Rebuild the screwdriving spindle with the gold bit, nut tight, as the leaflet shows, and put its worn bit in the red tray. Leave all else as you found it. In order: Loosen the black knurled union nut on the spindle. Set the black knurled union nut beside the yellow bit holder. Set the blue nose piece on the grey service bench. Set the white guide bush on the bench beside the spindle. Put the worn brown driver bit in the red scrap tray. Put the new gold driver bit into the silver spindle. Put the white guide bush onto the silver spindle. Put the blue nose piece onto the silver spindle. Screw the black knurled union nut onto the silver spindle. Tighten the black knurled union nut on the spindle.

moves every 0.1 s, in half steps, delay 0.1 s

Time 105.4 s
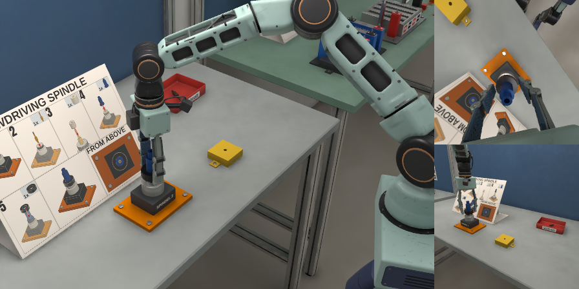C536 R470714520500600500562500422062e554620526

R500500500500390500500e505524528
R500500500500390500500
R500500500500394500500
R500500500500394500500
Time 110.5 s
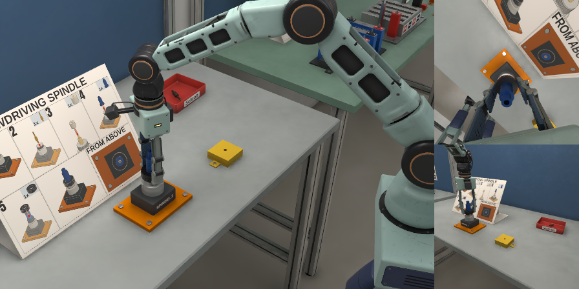C536 R470715520500600500456500590061e548610502

R500500500500494500500
R500500500500462500500
R500500500500426500500
R500500500500402500500
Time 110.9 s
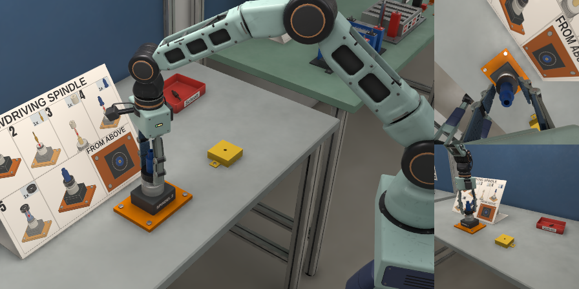C536 R470715520500600500438500579061e548610503

R500500500500394500500e510508533
R500500500500390500500
R500500502500390500500
R500500500500394500500
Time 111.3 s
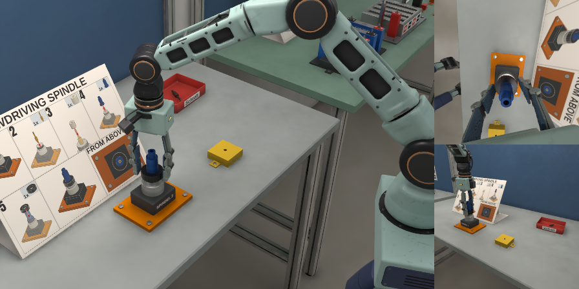C536 R470715520500600500400500509061e550612510

R500502500500394500500
R500500500500392500500e508514533
R500500500500390500500
R502500501500392500500
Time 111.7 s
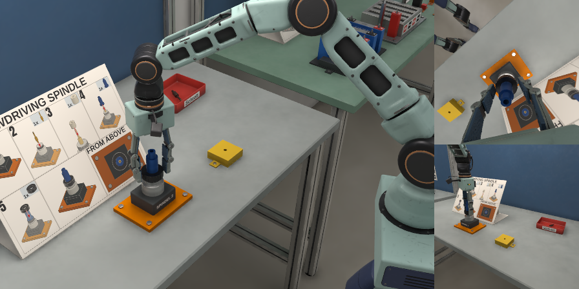C536 R470715520500600500426500433061e552614516

R500500500500392500500
R500500500500392500500
R500500500500392500500e505518530
R500500500500392500500
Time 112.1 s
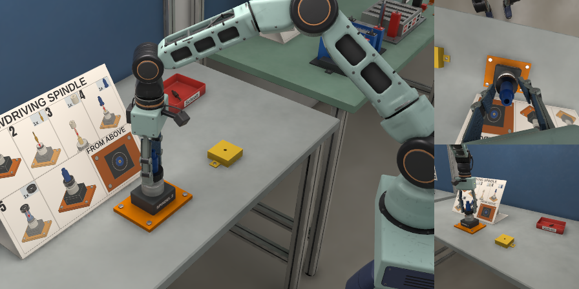C536 R470715520500600500499500400061e553617522

R500500500500390500500
R500500500500392500500
R500500500500392500500e504524526
R500500500500392500500
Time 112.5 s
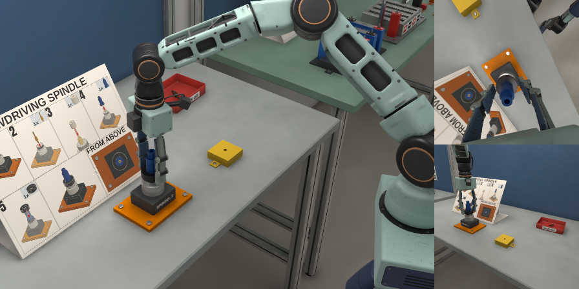C536 R470715520500600500574500433061e554622527

R500500500500394500500
R500500500500398500500
R500502500500412500500e503520520
R500500500500448502500
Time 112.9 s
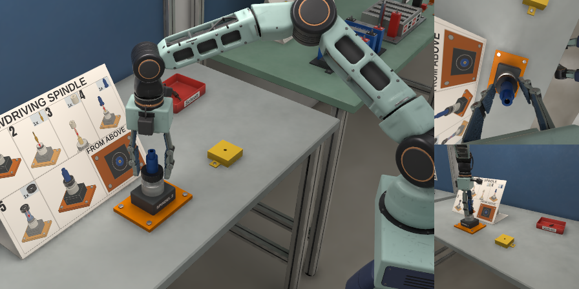C536 R470715520500600500600500505061e554626531

R500500500500482500500
R500500500
hold
hold
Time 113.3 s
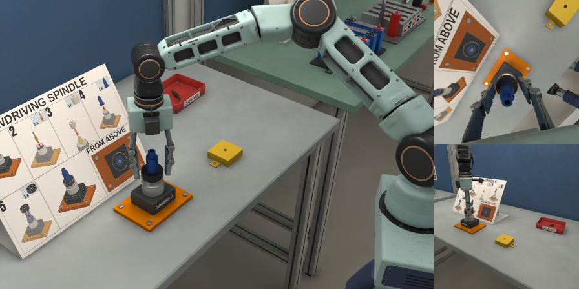C536 R470715520500600500598500520061e554627532

hold
R500500500500500500460
R500500500500500500460
R500500500500500500460
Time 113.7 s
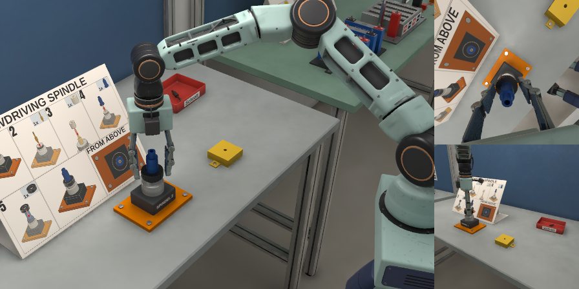C536 R470715520500600500598500520053e554627532

R500500500500500500460
R500500500500500500490
R500500500500500500490
R500500500500522500490
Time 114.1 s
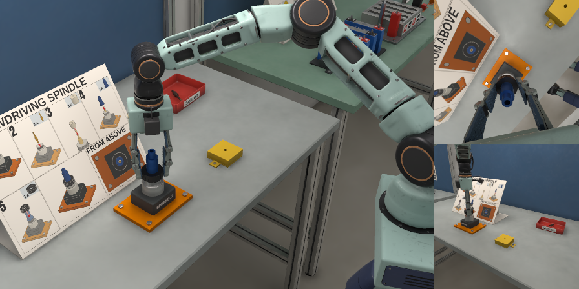C536 R470715520500600500598500520051e554627532

R500500500500558500500
R500500500500586500500
R500500500500600500500e498482482
R500500498500608500500
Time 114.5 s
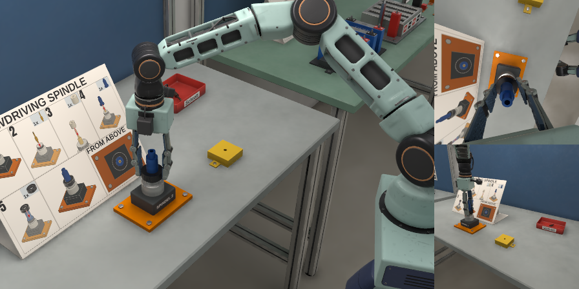C536 R470715520500600500592500462051e554623529

R500500498500608498500
R500500498500610498500e494482477
R498500499500610498500
R498500500500608498500
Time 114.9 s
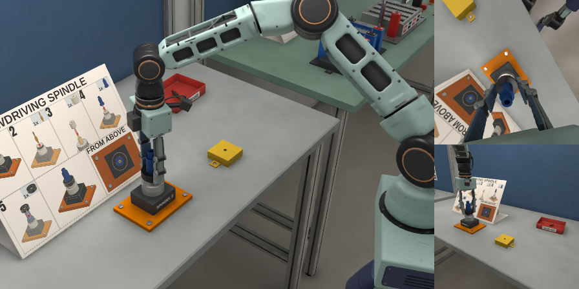C536 R470715520500600500534500406051e553619523

R498500500500610500500e495486479
R498500500500608500500
R498500500500608500500
R498500500500608500500
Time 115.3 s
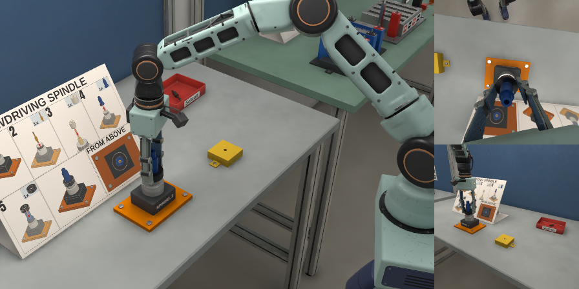C536 R470715520500600500453500412051e552615518

R498500500500608500500
R498500500500610500500e494488477
R498500500502608500500
R498500500502608500500
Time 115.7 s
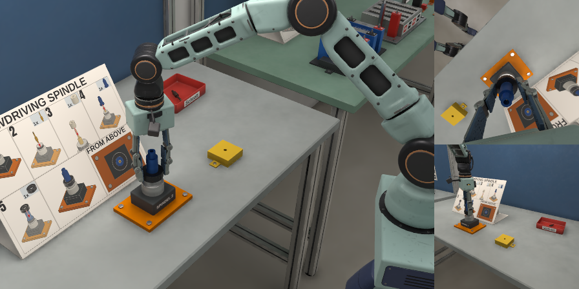C536 R470715520500600499403500476051e550613512

R500500500502608500500
R500500500502610500500e494494475
R500500500500608500500
R500500500500604500500
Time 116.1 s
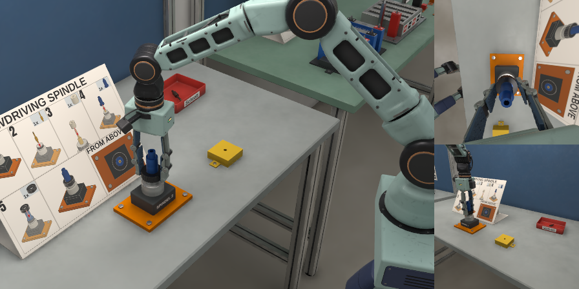C536 R470715520500600500417500556051e549611506

R500500500500596500500
R500500500500574500500
R500500500500536498500
R500500500500508498490
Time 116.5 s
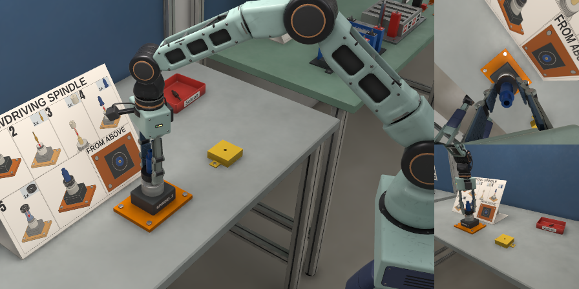C536 R470715520500600500455500589050e548610502

R502500500500502500490
R502500500500500500490
hold
hold
hold
